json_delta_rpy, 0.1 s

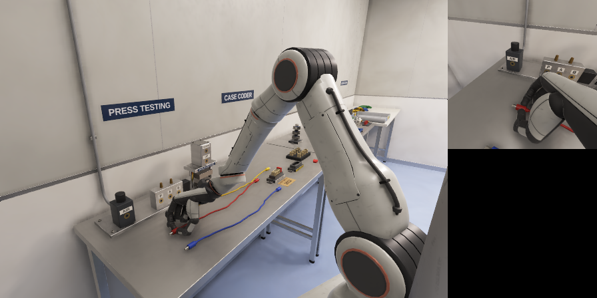R 599 212 -3, -19 46 -87, 92 38 0, 0, tips 26 51 153, 26 80 155, 9 62 94, -14 58 83, -30 58 75. Base. Camera -102 382 529, 85 -44 -30, -46 -89 -1

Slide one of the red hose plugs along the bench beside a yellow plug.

{"arm": {"position": {"x": 2.8, "y": -7.1, "z": 3.1}, "middle": {"middle_x": 0.0, "middle_y": 1.0, "middle_z": -1.5}, "little": {"little_x": -0.4, "little_y": 0.3, "little_z": -1.1}}}
